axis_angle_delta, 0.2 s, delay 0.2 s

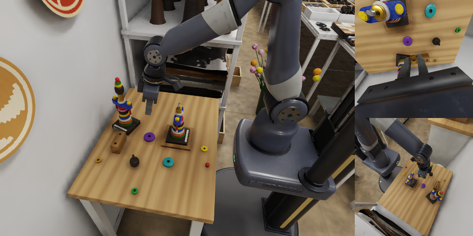R 508 39 191, 17 3 -98, -17 98 0, 20. Base. Camera 310 577 677, 12 -72 -68, -98 -19 2

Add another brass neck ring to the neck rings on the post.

position: -8.1 -4.1 3.1; rotation: -0.35 0.93 -0.13 0.3; gripper: 1.2
base: 0.0 0.0 0.0
